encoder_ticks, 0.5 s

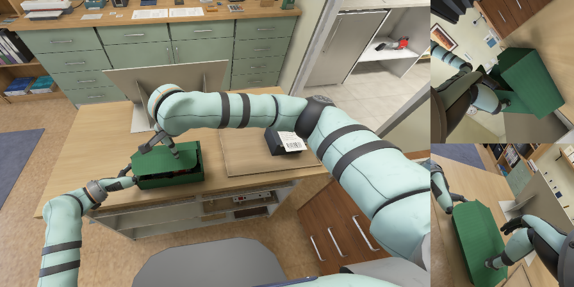R joints 74 22 -64 105 83 -106 96, 408 73 1038, -11 -7 -99, 87 47 -13, 64, tips 12 1 104, 17 77 105, 4 77 105. L joints -6 12 8 110 111 -73 -134, 423 192 952, 94 -30 -16, 29 95 -8, 0, tips 12 -32 103, 17 -41 104, 3 -44 104. Torso joints 329. Base. Head -8 50. Camera 92 -10 1452, 60 -9 -79, -14 -99 1
2894,2298,1323,3240,2991,843,3142,64,12,1,104,17,77,105,4,77,105,1977,2180,2135,3295,3316,1222,518,0,12,-32,103,17,-41,104,3,-44,104,329,0,0,2048,1958,2616

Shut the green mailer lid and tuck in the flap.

2887,2247,1298,3190,2952,859,3156,64,12,1,105,17,77,105,4,77,105,1979,2182,2135,3290,3317,1219,517,0,16,-53,94,15,-18,89,3,-43,104,329,0,0,2048,1959,2615
